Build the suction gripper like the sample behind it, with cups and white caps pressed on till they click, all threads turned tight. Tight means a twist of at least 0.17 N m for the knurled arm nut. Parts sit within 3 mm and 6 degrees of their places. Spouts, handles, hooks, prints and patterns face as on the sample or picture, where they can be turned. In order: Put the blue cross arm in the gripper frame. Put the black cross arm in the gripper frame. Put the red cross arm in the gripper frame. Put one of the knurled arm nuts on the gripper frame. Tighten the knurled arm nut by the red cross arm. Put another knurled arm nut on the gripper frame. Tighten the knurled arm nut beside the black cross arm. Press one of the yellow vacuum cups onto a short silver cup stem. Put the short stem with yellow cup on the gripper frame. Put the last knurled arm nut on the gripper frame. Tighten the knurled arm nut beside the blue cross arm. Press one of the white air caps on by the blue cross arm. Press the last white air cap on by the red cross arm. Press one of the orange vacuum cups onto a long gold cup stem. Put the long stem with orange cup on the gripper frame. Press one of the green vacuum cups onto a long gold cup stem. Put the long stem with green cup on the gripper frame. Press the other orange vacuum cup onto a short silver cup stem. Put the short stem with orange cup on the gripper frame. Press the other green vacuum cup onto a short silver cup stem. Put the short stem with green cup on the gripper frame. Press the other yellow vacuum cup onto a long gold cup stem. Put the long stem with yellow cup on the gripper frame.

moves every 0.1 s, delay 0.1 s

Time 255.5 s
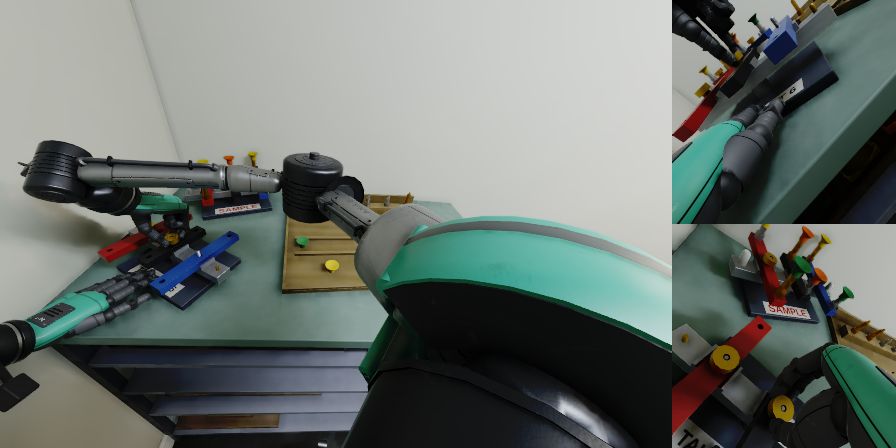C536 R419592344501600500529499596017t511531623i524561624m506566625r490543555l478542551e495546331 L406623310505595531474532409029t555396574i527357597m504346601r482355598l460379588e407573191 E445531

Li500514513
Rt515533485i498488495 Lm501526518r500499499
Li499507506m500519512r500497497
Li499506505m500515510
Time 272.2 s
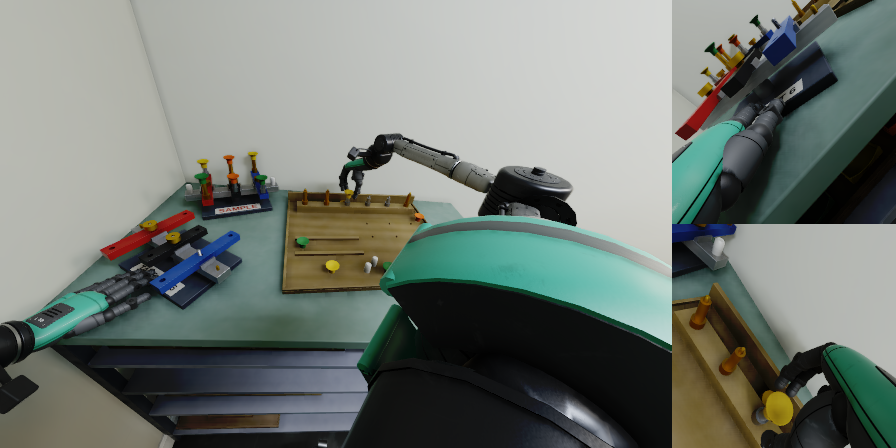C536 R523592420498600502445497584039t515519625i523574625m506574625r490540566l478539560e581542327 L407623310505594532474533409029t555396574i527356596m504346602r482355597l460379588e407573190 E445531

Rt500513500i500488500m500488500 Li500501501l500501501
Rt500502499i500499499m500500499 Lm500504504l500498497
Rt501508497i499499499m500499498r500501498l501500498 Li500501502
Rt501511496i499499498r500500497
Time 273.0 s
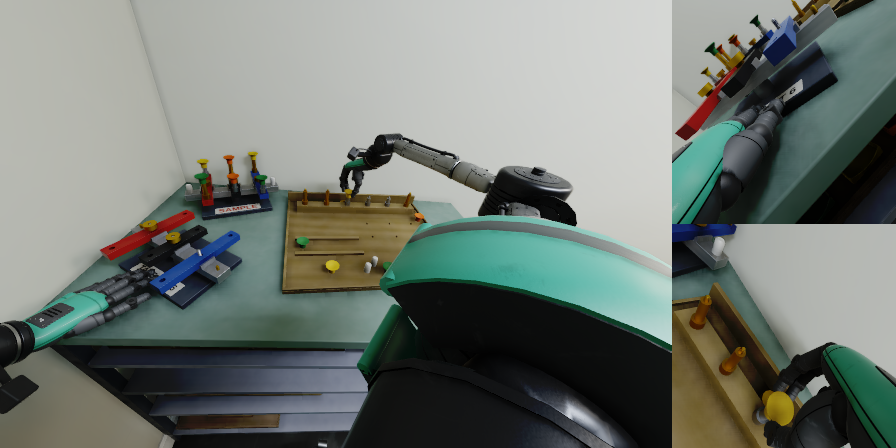C536 R523592420498600502445497584027t515526624i524568625m506569625r490540562l479539556e581542327 L407623310505594532474533409029t555396574i527356597m504346602r482355597l461379588e407573190 E445531

Rt501509498r500500497l500500498
R500497500 Lm500505505
R500488500m500495499r500501497l500500498
R498476499
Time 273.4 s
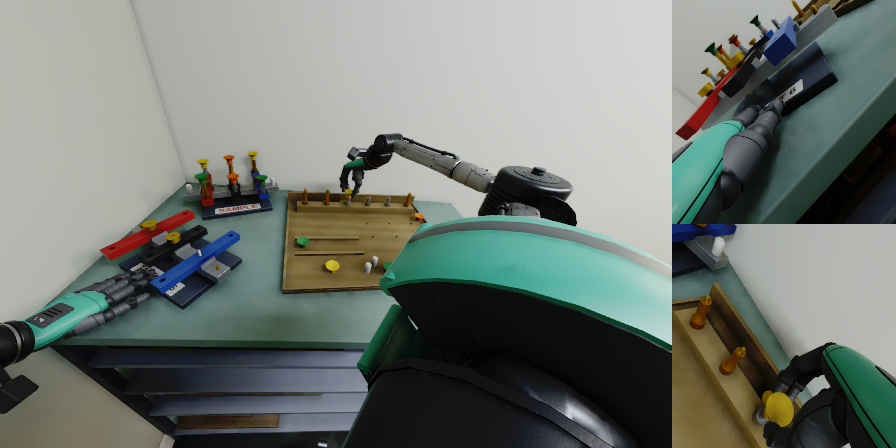C536 R523592420498600502445497584027t515525624i524567626m506568625r491540559l479539554e581542327 L407623310505594533474533409029t555396574i527356597m504347602r482355597l461379588e407573190 E445531

R491464496
R482457492i499495499r499501499l500501499
R469461487
R460470483
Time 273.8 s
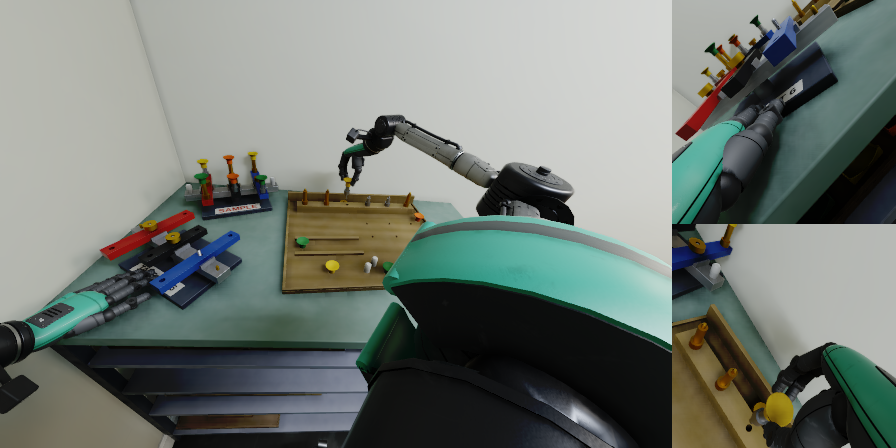C536 R518577418498600502445497584027t515525624i524567626m506568625r490541557l479540552e579541328 L407623310505594533475533409029t555396574i527357597m504347602r482355597l461379588e407573190 E445531

R453479480r500501499l500501499
R451485479
R450490478 Li499501501
R450493478r500501499l500501499
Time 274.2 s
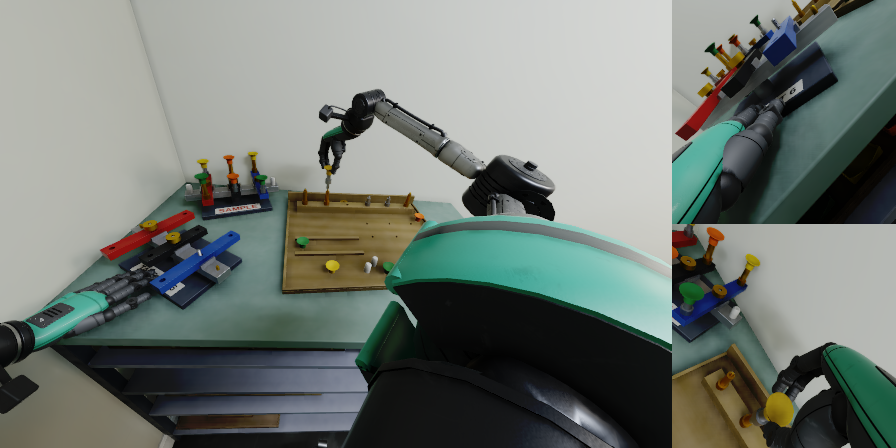C536 R499568409498600502445497584027t515525624i524567626m506568625r490542556l478541551e573541333 L407623310505594533474533409029t555396574i527357597m504347602r482355597l461379588e407573190 E445531

R449496478499500499500 Lm500504505l500501501
R449497478 Ll499498497
R449498478e472496513
R449500477 Li500501501
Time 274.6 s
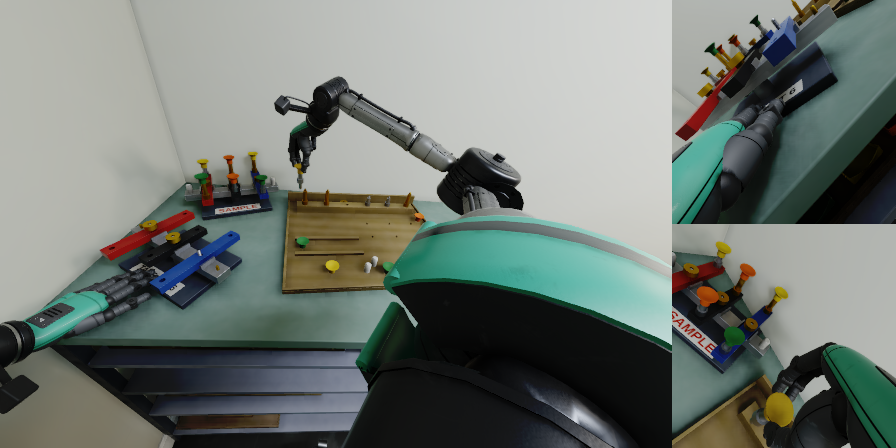C536 R478567400499600501445498584027t515525624i524567626m506568625r490543556l478542551e561540338 L407623310505594533474533409029t555396574i526357597m504346602r482355597l461380589e407573190 E445531

R449500478 Lm500504504
R450502478
R450503478
R450503478
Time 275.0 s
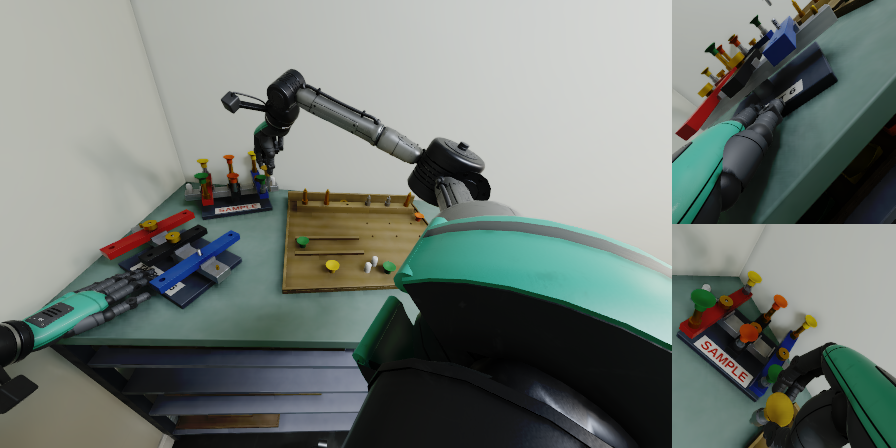C536 R457567391499600501445499584027t515525624i524567626m506568625r490543556l478542551e547539341 L407623310505594533474533409029t555396574i526357597m504346602r482355597l460379588e407573190 E445531

R449504478e460496503
R449505478e458495501
R450505478e458496498
R450507478
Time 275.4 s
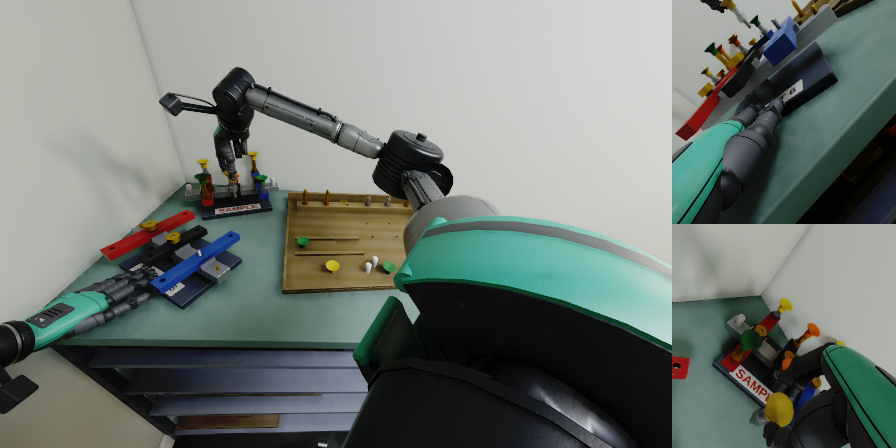C536 R435569381499600501445499584027t515525624i524567626m506568625r490543556l478542551e529538342 L407623310505594533474533409029t555396574i526357597m504346602r482355597l460379588e407573190 E445531

R450507478 Li501501501
R454509479 Lm500504505
R463508484
R475507489500500500500
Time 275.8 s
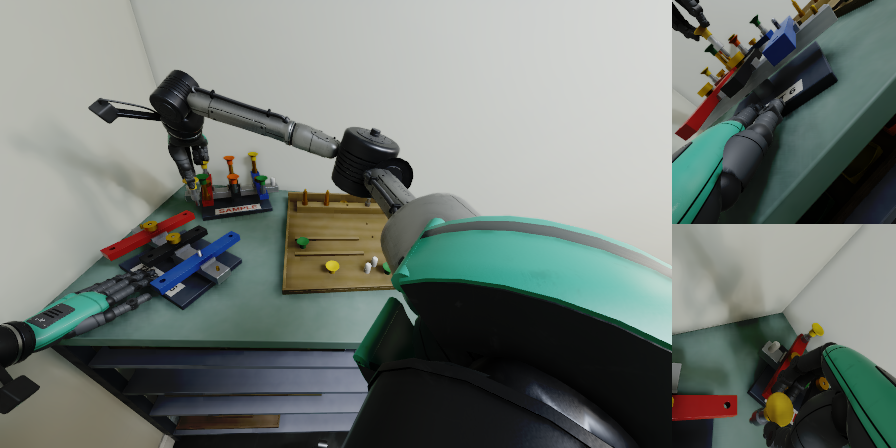C536 R415573372499600501445499584027t515525624i524567626m506568625r490543556l478542551e512538338 L407624310505594532475533409029t555396574i527356596m504346601r482355597l460379588e407573191 E445531

R488504495 Lm500504504
Lm500505505l500501501
R500500500 Li500501502l500498497
hold
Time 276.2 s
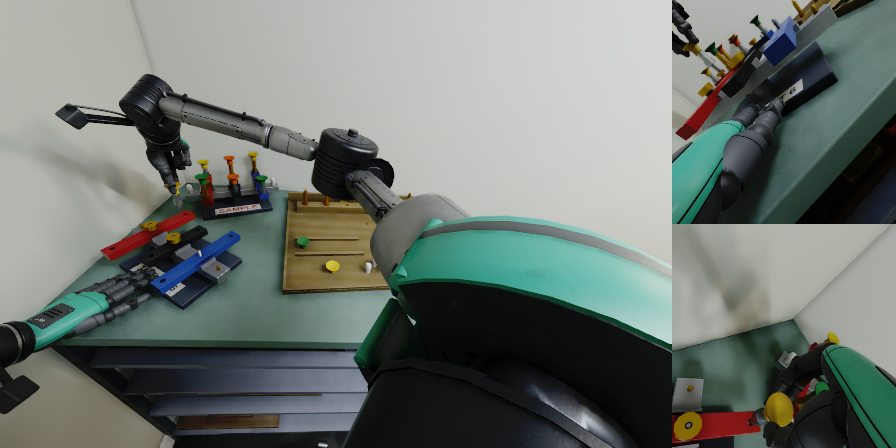C536 R411574370499600500445499584027t515525624i524567626m506568625r490543556l478542551e509539337 L406624310505594533475533409029t555396574i527357596m504346602r482355597l461380589e407573190 E445531

hold
Li499500500
hold
R501501501t502510498
R501503502
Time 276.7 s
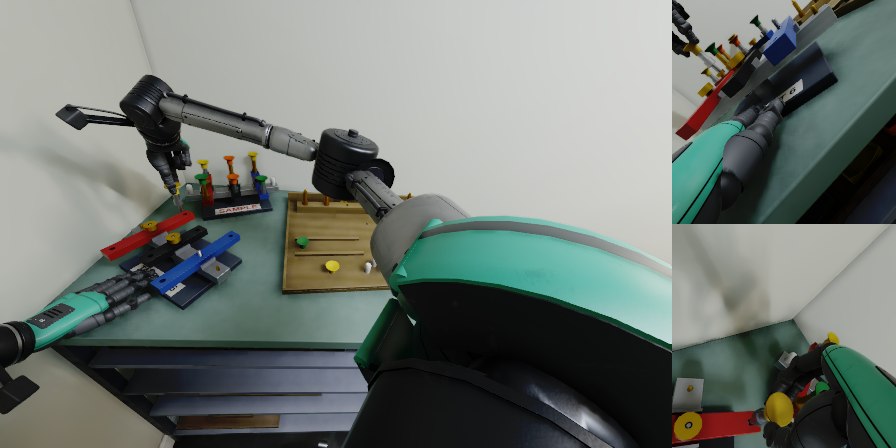C536 R411575370499600501445499584027t516525624i524567626m506568625r490543556l478542551e509539337 L406624310505594533474533409029t555396574i526356597m504347602r482355597l461379588e407573191 E445531

R501504503500500501500
R501504503 Li501500500
R502505503
R501506501
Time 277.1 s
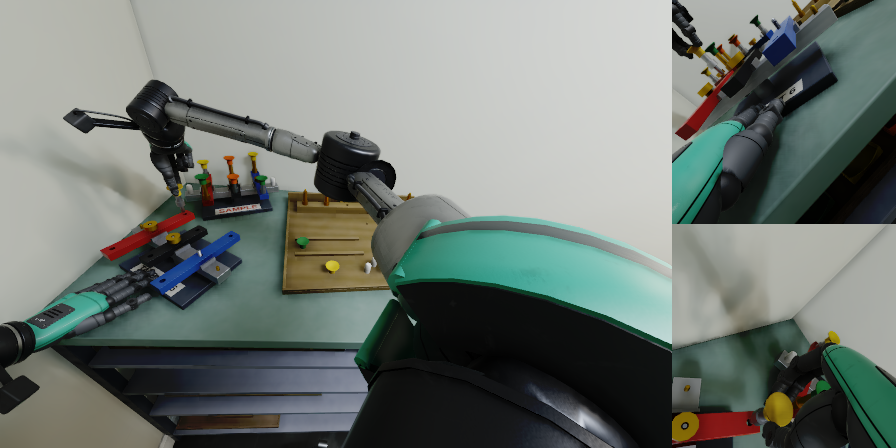C536 R411577372498600501445499584027t516525624i524567626m506567625r490543556l478542551e510540338 L406624310505594533474533409029t555396574i527356596m504346602r482355597l461379588e407573190 E445531

R500506500
R500506500
R500505500
R500505500e501499501
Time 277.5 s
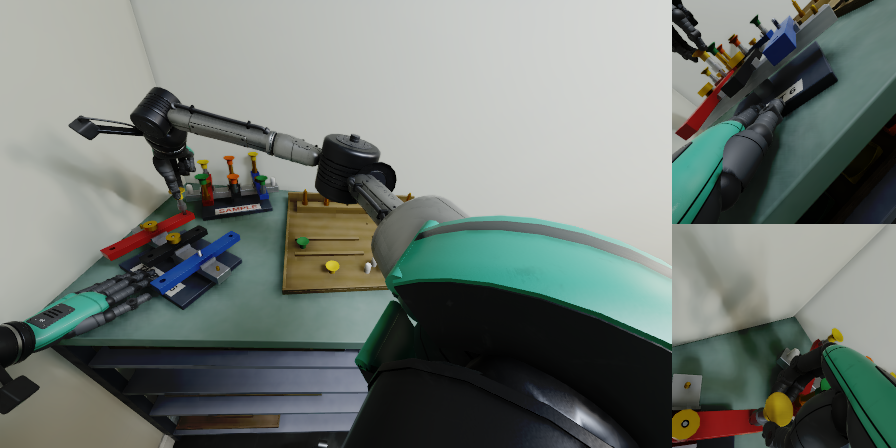C536 R411579372499600501445499584027t516525624i524567626m506567625r490543556l478542551e510541338 L406624310505594533475533409030t555396574i527356596m504346602r482355597l461379588e407573191 E445531

R500505500e501498501
R500506501 Li500500499
R500505500
R500506500 Li499501500m500505506
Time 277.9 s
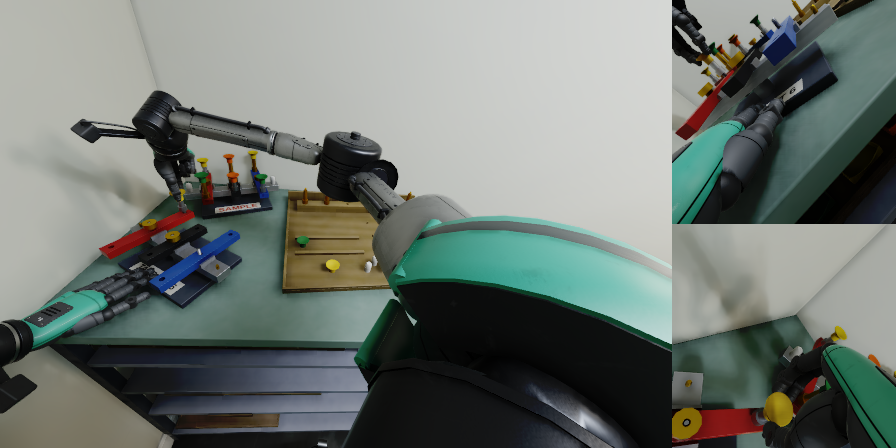C536 R412581371498600501445499584027t516525624i524567626m506567625r490543556l478542551e511540338 L407623309505594533474533409030t555396574i527356596m505346601r482355597l461379588e407573190 E445531

R500505500 Li499501501
R500503500t500509498 Ll500501501
Li500500501l499498497
Lm500505505
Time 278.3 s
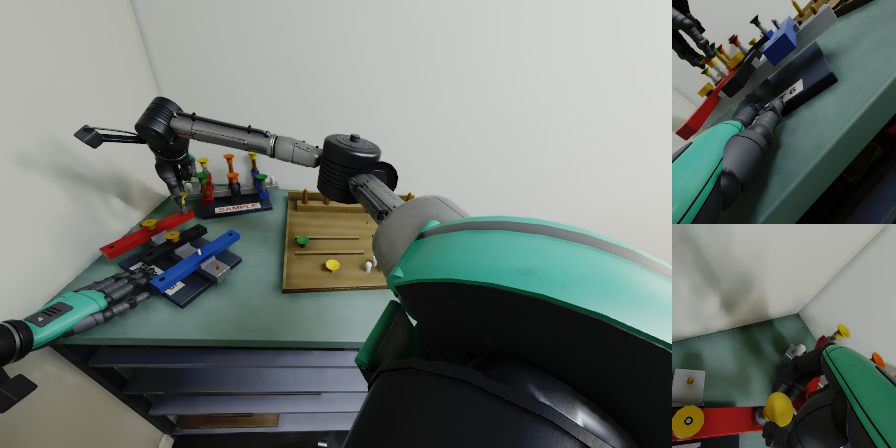C536 R412582371498600501445499584027t516525624i524567626m506567625r490543556l478542551e511541338 L407623310505594533474533409029t555396574i527356596m504346602r482355597l461380589e407573190 E445531

Lm500504504
Rt500507499i499496499m500497499
Rt500502500i500499500m500499500 Lm500505505
Rt500499500i500501500m500501500 Ll500498497
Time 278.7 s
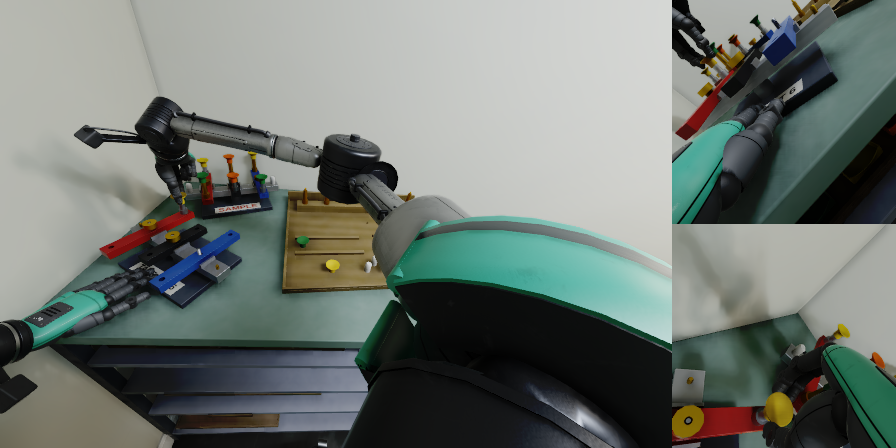C536 R412582371498600501445499584028t516524624i524567626m506568625r490543556l478542551e511541338 L407623310505594533474533409030t555396574i527356596m504346602r482355597l460379588e407573190 E445531

Rt500499500i500502500m500502500
Rt500498500i500502500m500502500
Rt500498500i500503500m500503500
Rt500496500i500506500m500505500r500499502l500499501
Ri500505500r500499504l500499504
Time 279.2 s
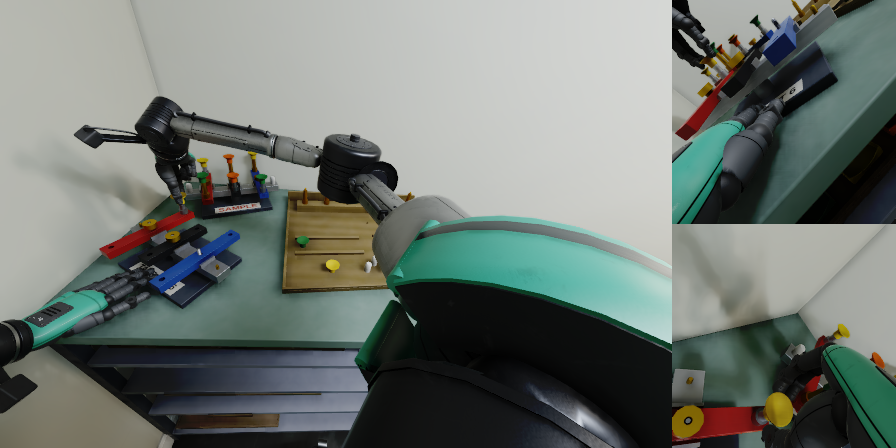C536 R412582371498600501445499584035t516522625i524572626m506572626r490542556l478542551e511541338 L407623310505594533474533409029t555396574i527356596m504347602r482355597l461380588e407573190 E445531

Ri500503500r500498508l501498506
Rt499499500l500500504
Rr500500504l500500502
Rr500500502l500500502 Li501501500
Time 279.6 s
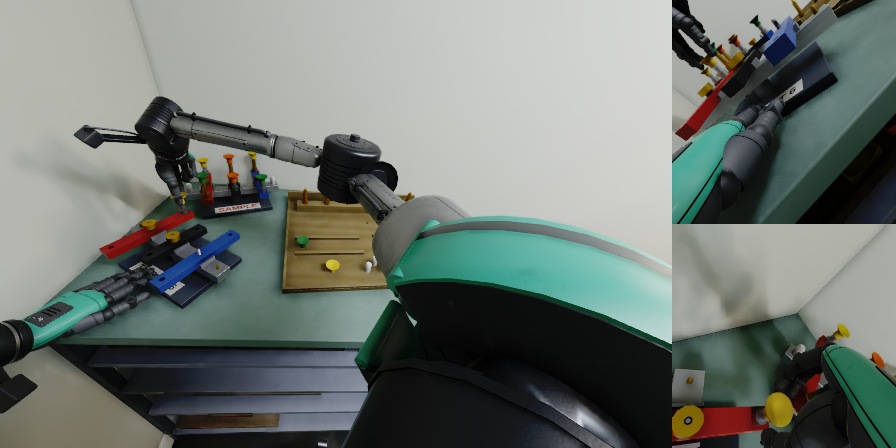C536 R412582371498600501445499584040t515519625i524575626m506574626r490540563l478540556e511541338 L407623310505594533474533409029t555396574i527356596m504347602r482355597l461380588e407573190 E445531

Rr500500502 Lm500505506
Li501501501
Rr500500502l500500501 Li500501501
R500498500 Li500500501
R500492500l501500501 Li500501501
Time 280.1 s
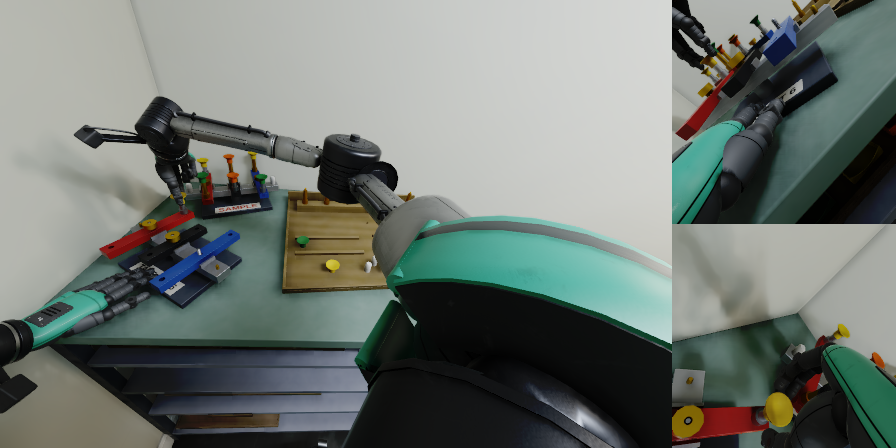C536 R412582371498600501445499584040t515519625i524575626m506574626r490540566l478540558e511541338 L407623310505594533474533409029t555396574i527357597m504347602r482355597l461380588e407573190 E445531

R500485500l501499501 Lm500505505
R500482500
R500483500
R500489500 Li499501502
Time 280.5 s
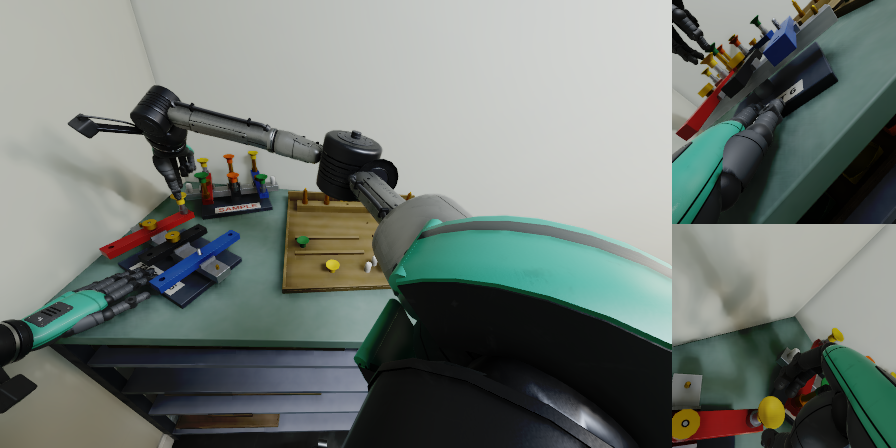C536 R412576371498600501445499584040t515519625i524575626m506574626r490540566l479539559e510539338 L407623310505594533474533409029t555396574i527357597m504347602r482355597l461379588e407573190 E445531

hold
Li499501501
hold
hold
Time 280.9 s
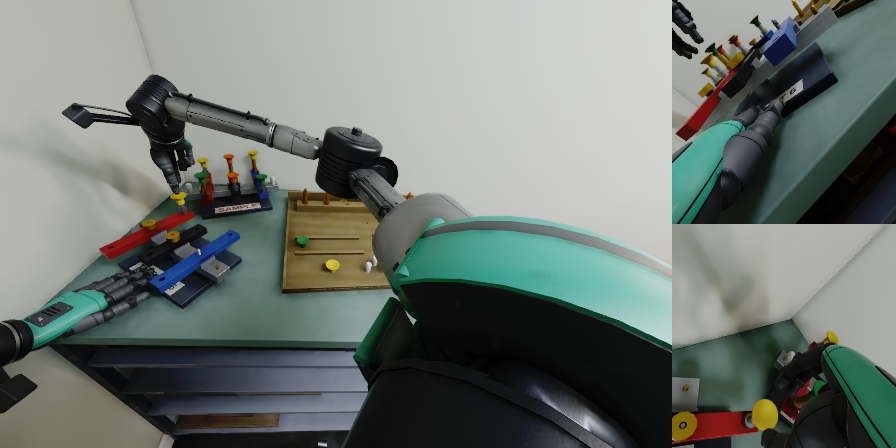C536 R412575371498600501445499584040t515519625i524575626m506574626r490540566l479539559e510538338 L407623310505594533474533409029t555396574i527357597m504347602r482355597l461379588e407573190 E445531

Rt500496501i499505501m499495497
Rt500486501i497516501m499479485
Rt500476500i495525500m499473468 Li500501502
Rt500474498i494525497m500476456
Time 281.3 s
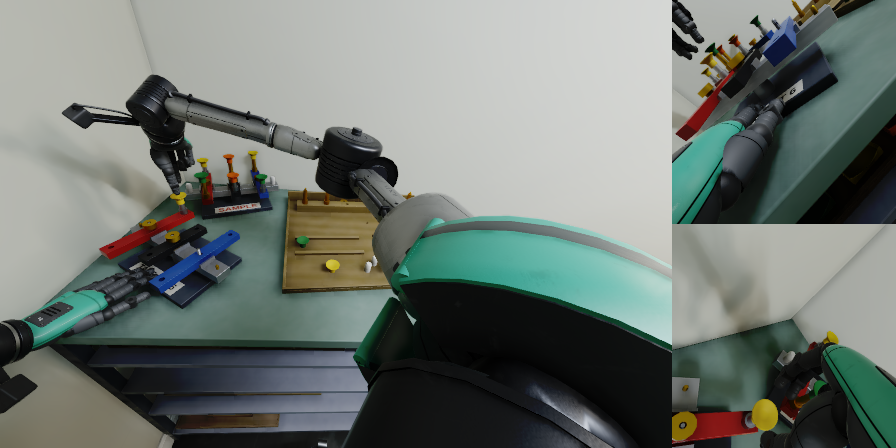C536 R412575371498600501445499584046t515511626i522585627m506561617r490540566l479539559e510538338 L407623310505594533474533409029t555396574i526357597m504347602r482355597l461379588e407573190 E445531

Rt500481497i494516496m501488468 Li500501501
Rm501497484
Rm501499494 Li501500500l500501501
Rm500500495 Li500500501m501504504l499498497
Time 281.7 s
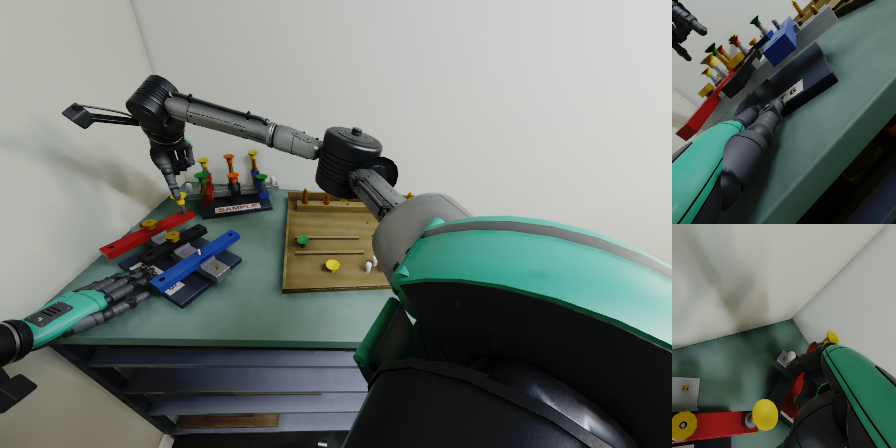C536 R412575371498600501445499584069t515489623i516602625m506543579r490540566l479539559e510538338 L407623310505594533474533409029t555396574i527357597m504347602r482355597l461379588e407573190 E445531

hold
Li500501500
Li500501501
Li500501500m500504505
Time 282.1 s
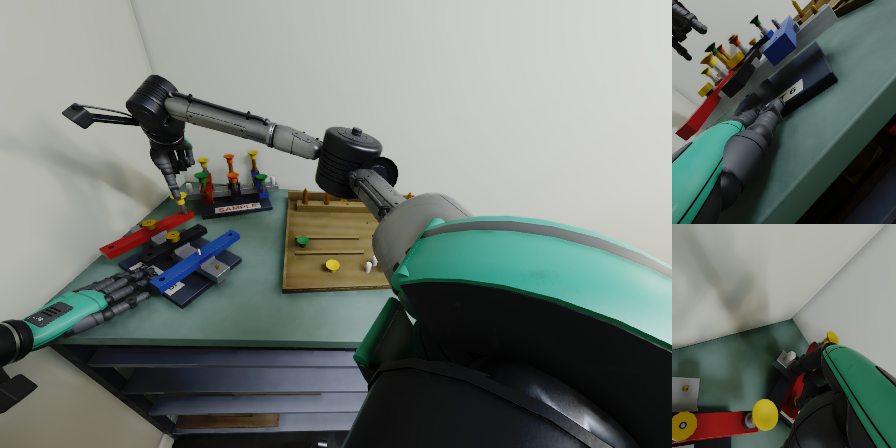C536 R412575371498600501445499584069t515488623i515602625m506543574r490540566l479539559e510538338 L407623310505594533474533409029t555396574i527357597m505347602r482355597l460379588e407573190 E445531

Lm500504505l500498497
Li500500499
R499500501 Li500500498
Li500500498
Li500500497
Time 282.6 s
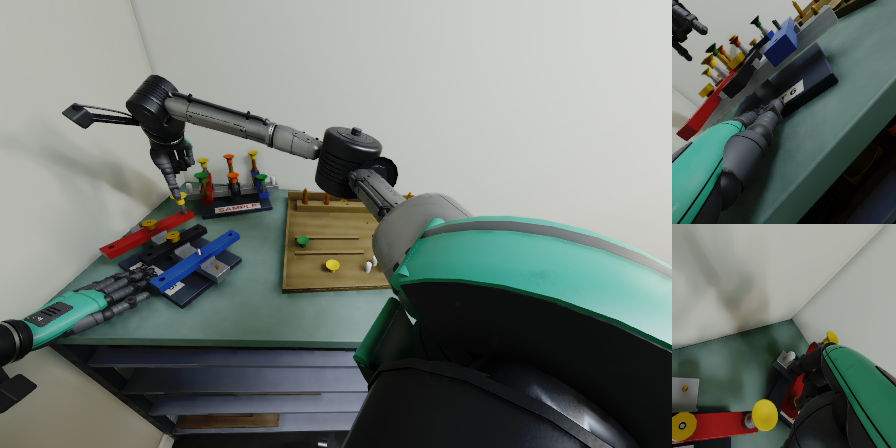C536 R411575372498600501445499584069t515488623i515602625m506543574r490540566l479539559e510538338 L407623310505594533475533409028t555396574i527357598m504347603r482355597l461380588e407573190 E445531

Lm500503503
Li500500497
Li500501499
Li500501502
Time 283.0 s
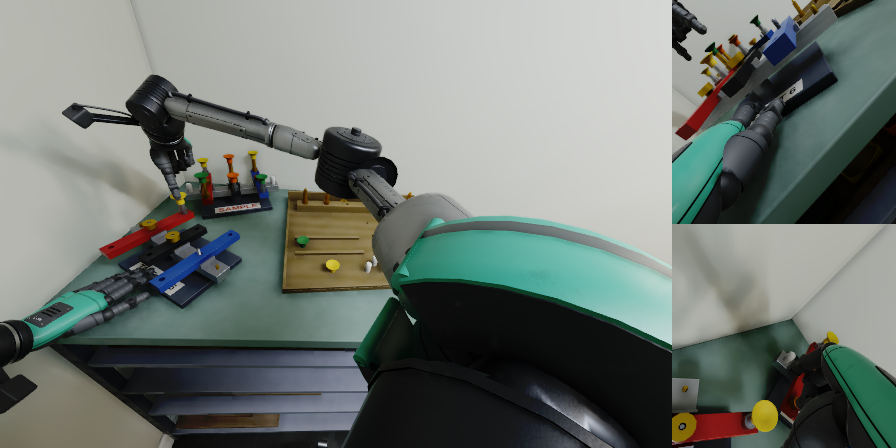C536 R411575371498600501445499584069t515488623i515602625m506543574r490540566l479539559e510538337 L407623309505594533474533409029t555396574i527357595m504346601r482355597l461380588e407573190 E445531

Li500500502
Rt500506501i499499500 Li500499501
R503493504499503500500t500513501i499493500 Li500500502
R506486510499508501500t501517501i500489500 Lm500505505
R512483520500513502500t500514501 Li500501501
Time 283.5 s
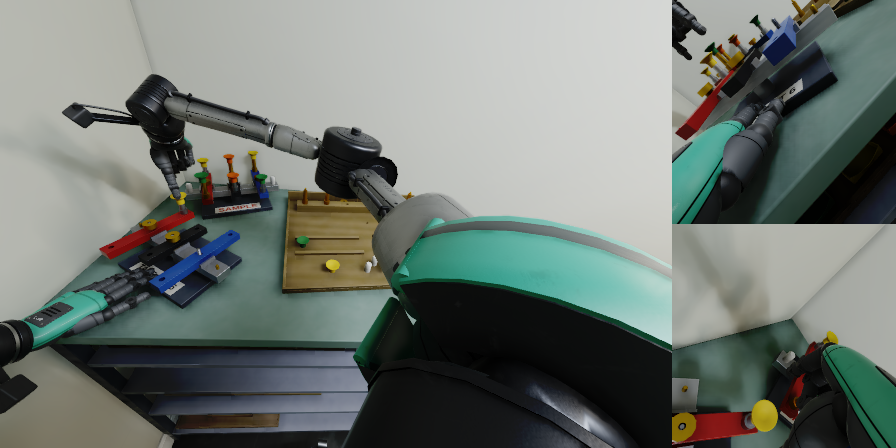C536 R412573373498600500448499585058t515497624i515596626m506543574r490540566l479539559e510537337 L407623309505594532474533409030t555396574i527356596m504346601r482355597l461380588e407573190 E445531

R519486530500517501500t500514500i500491499
R525491535499518501500t500513500i500489500e505493501 Li500501501
R527495535499518502500t500512500i500487500 Li500500501
R529498534500518502500t500510500i500487500 Lm500505505
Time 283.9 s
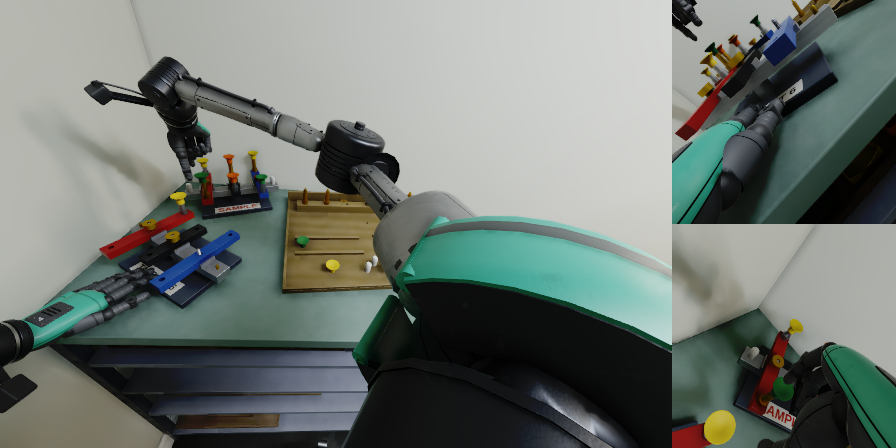C536 R420568385496600499469499595034t515514624i515583625m506543574r490540566l479539559e512535338 L407623310505594532474533409029t555396574i527356597m504347602r482355597l461379588e407573190 E445531

R531501533500519501500t500501500i500498500r500500499 Li500501500m500505506
R531502532500519501500t500497500i500499500 Li500501500
R532503530500519502500t500501500i500497500 Li500500499
R533504528500518502500t500502500i500496500 Li500500501
